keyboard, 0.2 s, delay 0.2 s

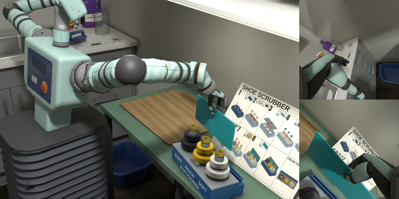R 258 642 1178, 2 100 -4, 91 0 42, 0, tips 13 34 104, 17 46 105, 3 46 105. L -370 519 1930, 0 100 0, -19 0 -98, 81, tips 13 10 103, 18 -89 104, 3 -90 105. Base. Camera 862, 1 45 89, 100 -2 0

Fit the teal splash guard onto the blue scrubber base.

R> d6 f20 s23 l1
